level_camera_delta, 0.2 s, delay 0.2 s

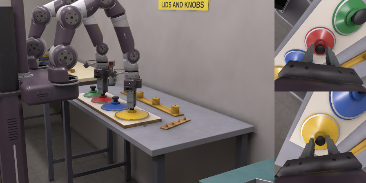R -27 442 1580, 0 100 0, 22 0 97, 40. L -183 443 1851, 0 100 0, 40 0 92, 40. Base. Camera 512, 0 24 97, 100 1 0

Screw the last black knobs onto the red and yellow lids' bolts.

R501501500500399499500 L500500500500399500500 B500500500
